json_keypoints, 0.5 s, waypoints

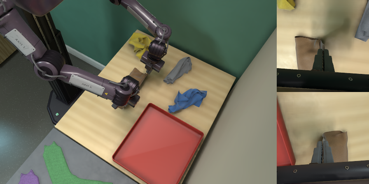R 480 -81 872, -14 1 -99, -99 1 14, 2. L 481 145 876, -14 0 -99, 99 -1 -14, 2. Base. Camera 799 -510 1957, -24 42 -88, 85 53 2
{"right": {"points": [497.0, -81.4, 991.2, 490.7, -80.6, 870.9, 468.6, -80.5, 874.1]}, "left": {"points": [497.6, 145.6, 994.6, 491.5, 145.1, 874.3, 470.0, 145.2, 877.3]}, "base": [0.0, 0.0, 0.000]}

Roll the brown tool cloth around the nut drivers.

{"right": {"points": [488.3, -81.6, 996.6, 481.5, -81.7, 876.1, 457.2, -81.5, 880.0]}, "left": {"points": [486.4, 146.3, 1000.2, 479.4, 146.2, 879.9, 459.6, 146.3, 882.8]}, "base": [-0.1, -0.1, 0.000]}
